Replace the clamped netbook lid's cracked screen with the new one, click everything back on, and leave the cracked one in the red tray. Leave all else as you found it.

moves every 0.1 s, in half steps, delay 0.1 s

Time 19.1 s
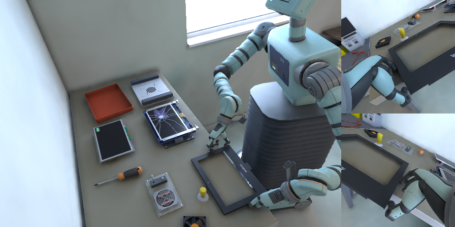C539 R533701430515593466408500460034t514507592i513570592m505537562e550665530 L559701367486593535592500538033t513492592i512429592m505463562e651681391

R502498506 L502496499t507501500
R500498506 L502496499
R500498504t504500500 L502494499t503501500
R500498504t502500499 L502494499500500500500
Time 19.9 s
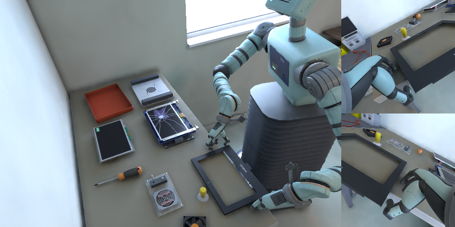C539 R532700433515593466408501461034t517508591i512571592m505537562e548665532 L561700365486593535592500539034t518493592i512429592m505463562e651678390

R500440506i500499500 L504440499t496499500e498474479
R501470504 L503470501e494492491
Le497500497
Lt499500500
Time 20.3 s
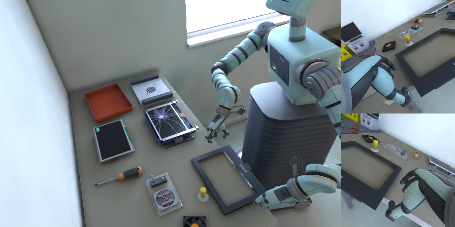C539 R532691434515593466408501461034t513508591i512571593m505537562e547663532 L561691364486593535592500539033t514492592i512429592m505463562e651675387

hold
hold
hold
L503494503
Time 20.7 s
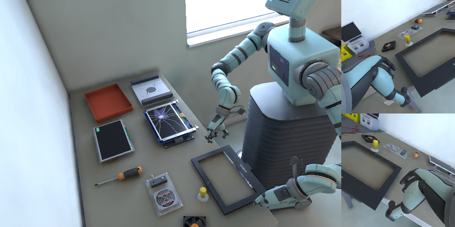C539 R532692434515593466408501461033t513508591i512570593m505537562e547663532 L561691364486593535592500539033t513492592i512429592m505463562e652675387

hold
hold
R501492502t500501500i500500499 L501492502i500501499
R500472504499498503500t501506499i501495499e492482501 L498472507498502501500t501495498i501505499
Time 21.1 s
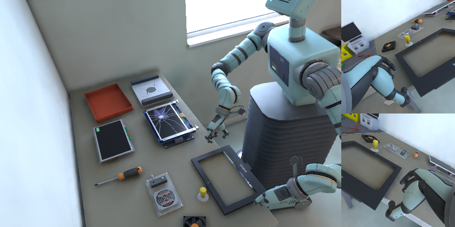C539 R531691434515593466408501461033t513508591i512570592m505537562e547663532 L561691364486593535592500539033t513492592i512429592m505463562e652675386

R496452512499494503500 L493454516498506501500
R485458534498484505500t500504499 L481460540495518504500i500505500
R474474553497472510500i500499500 L467476564493530505500t500498500i500501500
R467486563498466512500t500504500i501496499m500500499 L460488578491536506500t500495499i501504499m500500499e462506491
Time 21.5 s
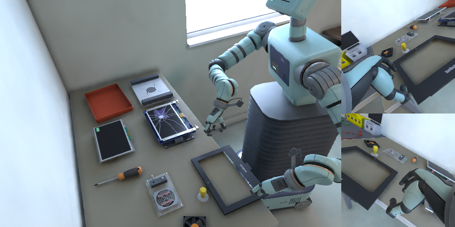C539 R529684438515593466412497453026t513513590i513566592m505537562e543659536 L558684370487593534595502530026t514487590i513435591m505463562e651671384

R465494563495466510500t500501500i500498500m501500500 L458492579491536506500t500499500i500501500m499500500e457512495
R466496561495466510500t500503500i500496499 L459496576493534505500t500498500i501504500m500500499e455510494
R466496561496466512500t501507499i501493498m500500498 L461496575493534505500t500494499i501508498m500500498e452508493
R467498563498466512500t500499500i500501500m500500501 L461496575491536506500t500501500i500501500m500500501e448506494
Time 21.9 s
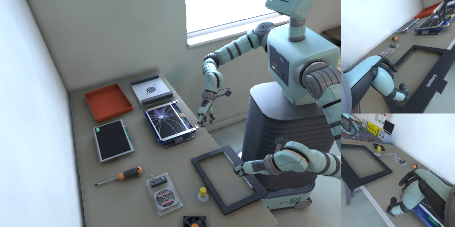C539 R521683452515593468428488432022t513515590i514562591m506537562e539659553 L548684387493595530600506503022t513485590i514437591m505463562e642672382

R467496563498466512500t500498500m500500501 L461494575491536506500i499497501m500500501e445506496
R467496563495466510500m500500501 L462494577491536506500e441506497
R467498563495466510500 L462496577491534506500e438506501
R467498563496464512500 L461496575493534505500e432504503
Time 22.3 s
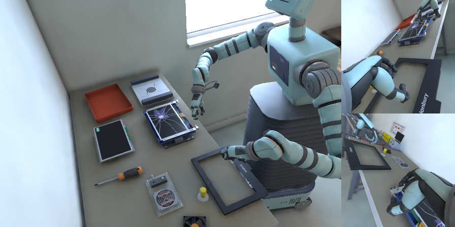C539 R512683467515594469452480415023t513515590i514564591m505537562e538657570 L538683405497597524596509472023t514485590i513436592m505463562e627674381

R468496562498464512500 L461496575493536505500e429506506
R468498562498466512500 L461496575494536507500e425506512
R466498561496466512500 L461494575492534507500e425504517
R467496563496466512500 L462496577491534506500e423502522
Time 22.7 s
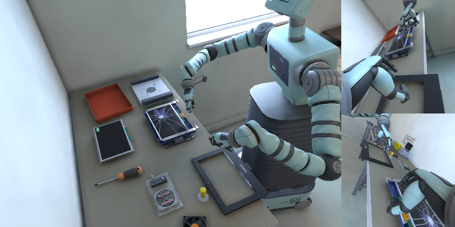C539 R504683480515595471478475406023t513515590i514564591m505537562e540657577 L529683421499598518584510447023t514486590i513436592m505463562e612674383

R468496562496466512500 L462496577493534505500e420502527
R468498562497464514500 L462496577493536505500e420502531
R468498562499464513500 L462496577491536506500e420500538
R468496560498466512500 L461496575491534506500e422498543
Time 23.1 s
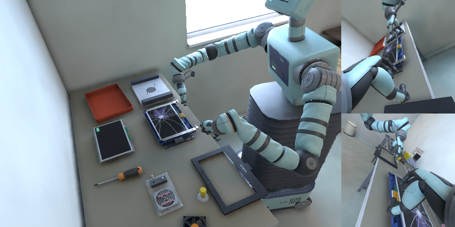C539 R497683494513595472506471404023t513515590i514564591m505537562e540656578 L520683438500599512566509425023t514486590i513436592m505463562e594674389

R468496560498466512500 L461496575492534507500e424496547
R468498562498466512500 L461498575492534507500e426494553
R471502557498468512500 L464500572493532505500e433494554
R479520540499478509500 L477518552495522504500
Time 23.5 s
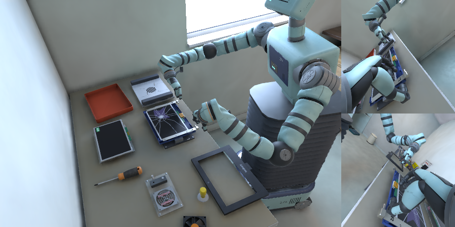C539 R489684507512595473532470410023t513515590i514564591m505537562e537652574 L511684454499600506544506411023t514486590i513436592m505463562e579672400

R490534523500488504500 L489534528497512503500
R499522509 L497522510
hold
R504498500503500501500
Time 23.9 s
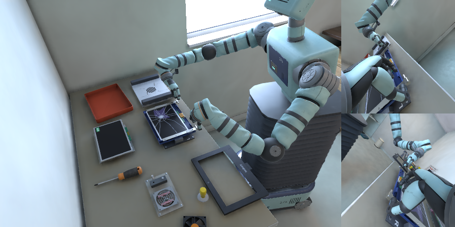C539 R487689510512595473537470412023t513515590i514564591m505537562e537653571 L510689458498600505539505408023t514486590i513436592m505463562e577675404

R504498500 L503498501500500500500
R502500499 L503500501
R503512501 L501512502
R503524501 L501524502
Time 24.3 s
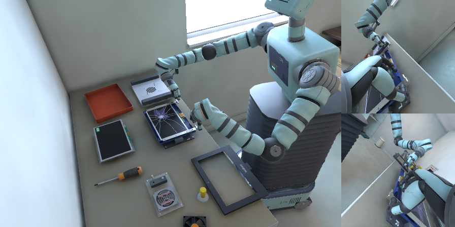C539 R487691510512596474538471412023t513515590i514564591m505537562e537653571 L510691458498600505539505408023t514486590i513436592m505463562e578675404

R504526500 L503526501
R504520500 L503522501
R504510500 L503512501
hold
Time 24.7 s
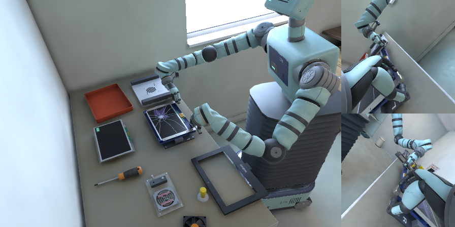C539 R487696510512596473538471412023t513515590i514564591m505537562e538655569 L510696458498600505539505408023t514486590i513436592m505463562e579678405

hold
hold
R503496501
hold
hold
L502496499
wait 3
Rt500504500i500495500 Lt500496501i501505500
hold
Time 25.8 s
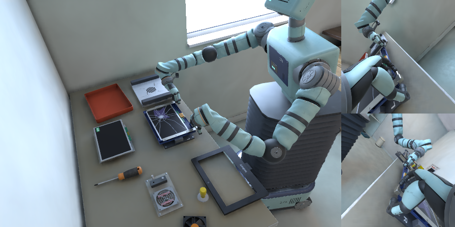C539 R487696510511596474538471412023t513515590i514564591m505537562e538655569 L510696458498600505539505408023t514486590i513436592m505463562e579678405

Rt501504500 Lt500496500i500505500
Ri501495500 Li500505500
Rt501502500i501495500 Lt500498500i500503500
Rt500502500 Lt500498500i500500499
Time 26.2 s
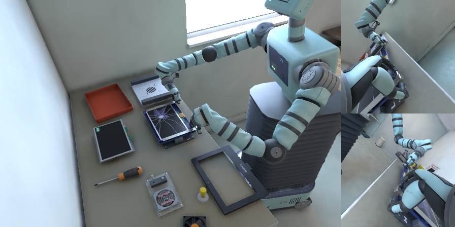C539 R487696510511596474538471412016t514519590i514559591m505537562e538655569 L510696458498600505539505408017t514482591i514441592m505463562e579678405

Rt500503500i500496500 Lt501497500i500499499
Rt500503500i500496500 Lt501496500
Rt500504500i500496500 Lt500498499i500504499
Rt500504500i500496500 Lt501489496i503514495m500500498
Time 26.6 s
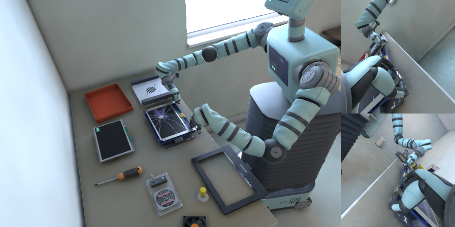C539 R487696510511596474538471412010t514522590i515553591m505537562e538655569 L510696458498600505539505408014t514479591i514441591m505463562e579678405

Rt500501500i500496500 Lt502481491i504521489m500500497
Rt500498500i501495500 Lt503478489i505522487
R504496500t501507497i502493496m500500499 Lt503478489i504522487m500500497
Rt502517491i503486490m500500497 Lt503478489
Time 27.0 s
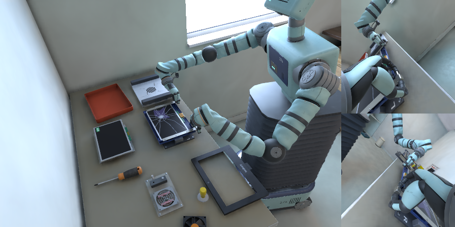C539 R487696510512596473538471412008t514523591i515549592m505537562e538655569 L509696458498600505539505408011t514477590i515444591m505463559e579678405

Rt503524487i504481485 Lm500500497
Rm500500497
Rt503522488i504480485m500500497
Lm500500498
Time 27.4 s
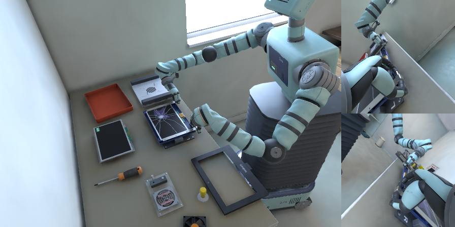C539 R487696510512596474538471412004t515527589i516549591m505537559e538655569 L510696458498600505539505408011t514477590i514444591m505463557e579678405

R504492500m500500497
R504490500 L503490501
R504486500 L503486501m500500498
R504482500i505479483m500500498 L503484501
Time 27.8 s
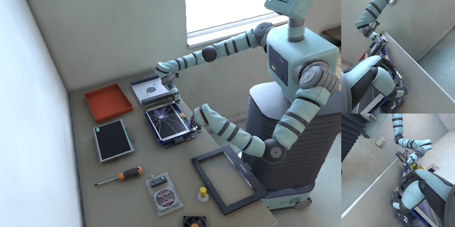C539 R487696510512596474538471412003t514527590i515549592m505537556e538655570 L509696458498600505539505408011t515477591i514444591m505463555e579678405

R504480500 L504480500
R504484500 L504484499
R503484501m500501498 L500486500
R503484501 L501484502
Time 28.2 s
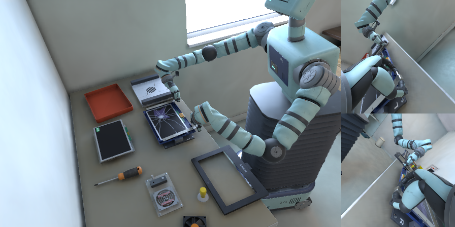C539 R487692510511596474538471412003t515527590i515549592m505537554e537654571 L510692458498600505539505408011t514477591i514444591m505463553e578676404

R505480507 L508480493
R507478519 L518478480e508496488
R511482539 L532480462e525500475
R513488561 L548488441500498500500
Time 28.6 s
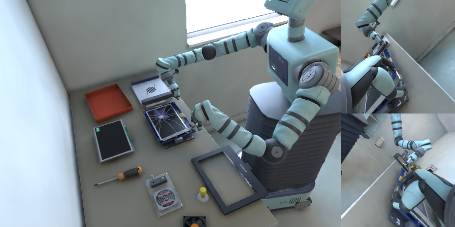C539 R488689513511596474538471412004t515527590i515549592m505538553e538653575 L511689455498600505539505408011t513477591i514444591m505463553e581675401

R515494565 L549498438
R512498551 L536508454500498500500
R507500534 L519512473
L506506489
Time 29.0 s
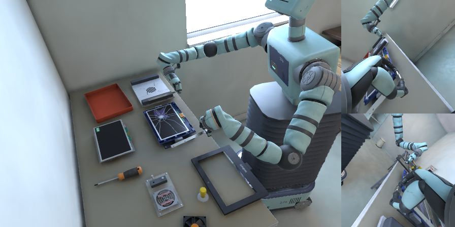C539 R490688525511596473538471412004t515527590i515549592m505538553e541654584 L520690444498600505541506409011t515477591i514444591m505463553e590676393

hold
hold
R504496500
R504504500 L504510500
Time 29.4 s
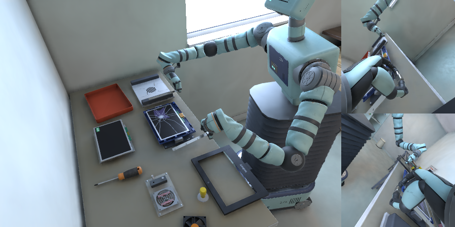C539 R490688526511596474538471412004t515527590i515549592m505538553e541654584 L520690443498600505541505409011t515477591i514444591m505463553e590675393

R503520501500498500500 L503532501500502500500
R503534501500496500500 L500544500
R503544501500496500500 L502544499500502500500e509528522
R502542499 L503532501t502478487m500499499
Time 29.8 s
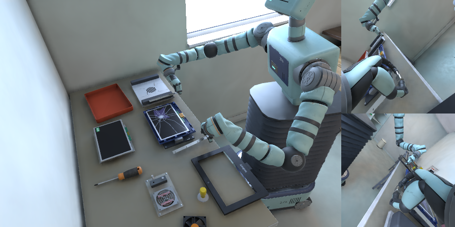C539 R490694526512596474539471413004t515527590i515549592m505538553e541657581 L520698443498600505540505408011t515477591i514444591m505463553e593680396

R502532499 L503514501
R504518500501498502500 L503500501
R504506500
R503502501500500500500t503520489i505479482
